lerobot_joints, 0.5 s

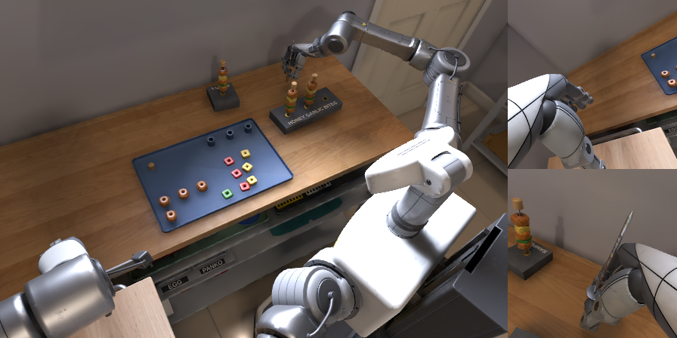R joints 61 84 -52 93 -94 54 -136, 668 -359 121, 7 33 -94, 98 -20 0, 0, tips 18 39 122, 19 61 123, 7 48 68, -11 47 60. L joints 124 128 -86 108 -75 90 -172, 359 504 324, 0 0 -100, -100 0 0, 104, tips 9 10 133, 25 -112 135, 6 -113 135, -11 -113 131. Torso joints 553. Camera 33 485 967, 39 -45 -80, -69 -72 6
{"right_j1.pos": 60.8, "right_j2.pos": 83.6, "right_j3.pos": -51.5, "right_j4.pos": 92.5, "right_j5.pos": -93.8, "right_j6.pos": 54.2, "right_j7.pos": -135.7, "right_grip.pos": 0, "right_thumb_x.pos": 17.7, "right_thumb_y.pos": 38.5, "right_thumb_z.pos": 121.5, "right_index_x.pos": 19.0, "right_index_y.pos": 61.5, "right_index_z.pos": 123.3, "right_middle_x.pos": 6.9, "right_middle_y.pos": 48.2, "right_middle_z.pos": 67.9, "right_ring_x.pos": -10.8, "right_ring_y.pos": 46.9, "right_ring_z.pos": 60.2, "left_j1.pos": 123.7, "left_j2.pos": 128.3, "left_j3.pos": -85.6, "left_j4.pos": 108.1, "left_j5.pos": -74.7, "left_j6.pos": 90.2, "left_j7.pos": -172.3, "left_grip.pos": 100, "left_thumb_x.pos": 8.8, "left_thumb_y.pos": 10.0, "left_thumb_z.pos": 133.1, "left_index_x.pos": 24.9, "left_index_y.pos": -112.5, "left_index_z.pos": 134.8, "left_middle_x.pos": 6.5, "left_middle_y.pos": -112.6, "left_middle_z.pos": 135.3, "left_ring_x.pos": -11.3, "left_ring_y.pos": -113.3, "left_ring_z.pos": 131.3, "t1.pos": 553.4}

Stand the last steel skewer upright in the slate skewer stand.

{"right_j1.pos": 43.8, "right_j2.pos": 101.7, "right_j3.pos": -49.3, "right_j4.pos": 100.5, "right_j5.pos": -78.1, "right_j6.pos": 39.8, "right_j7.pos": -149.0, "right_grip.pos": 0, "right_thumb_x.pos": 17.8, "right_thumb_y.pos": 47.5, "right_thumb_z.pos": 118.5, "right_index_x.pos": 21.0, "right_index_y.pos": 53.3, "right_index_z.pos": 118.8, "right_middle_x.pos": 6.9, "right_middle_y.pos": 47.9, "right_middle_z.pos": 68.0, "right_ring_x.pos": -10.8, "right_ring_y.pos": 47.0, "right_ring_z.pos": 60.2, "left_j1.pos": 123.6, "left_j2.pos": 128.2, "left_j3.pos": -85.6, "left_j4.pos": 108.1, "left_j5.pos": -74.8, "left_j6.pos": 90.2, "left_j7.pos": -172.3, "left_grip.pos": 100, "left_thumb_x.pos": 8.8, "left_thumb_y.pos": 10.0, "left_thumb_z.pos": 133.1, "left_index_x.pos": 24.9, "left_index_y.pos": -112.5, "left_index_z.pos": 134.8, "left_middle_x.pos": 6.5, "left_middle_y.pos": -112.6, "left_middle_z.pos": 135.3, "left_ring_x.pos": -11.3, "left_ring_y.pos": -113.3, "left_ring_z.pos": 131.3, "t1.pos": 553.4}
